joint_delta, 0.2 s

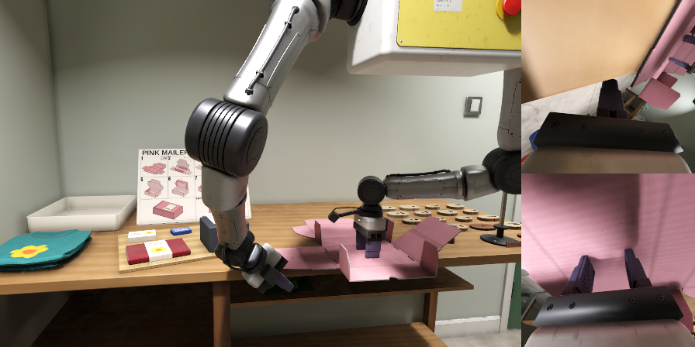R joints 5 11 -67 91 9 -83 -24, 217 12 15, 0 0 -100, 100 1 0, 50. L joints -36 29 -10 84 92 -48 -28, 111 269 -21, 18 -72 -67, 16 -65 74, 0. Torso joints 554. Base. Camera -626 418 366, 98 -11 -15, -11 -99 1

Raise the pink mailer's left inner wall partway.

R498497499486499512500501 L505517498533483500547501 B500500500
